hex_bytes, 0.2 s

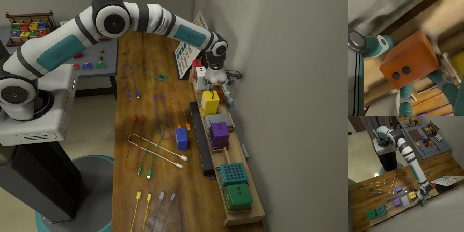R 208 763 766, 17 98 2, -98 17 -13, 58, tips 0 -38 147, 113 -37 129, 22 29 146, -22 29 146, -111 -36 131. Base. Camera 906, 1 78 63, 100 -1 0

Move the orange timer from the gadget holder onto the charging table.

7FE7FB800800800800A668008318048008008007E97DD80481A7E07FF800800800800800800
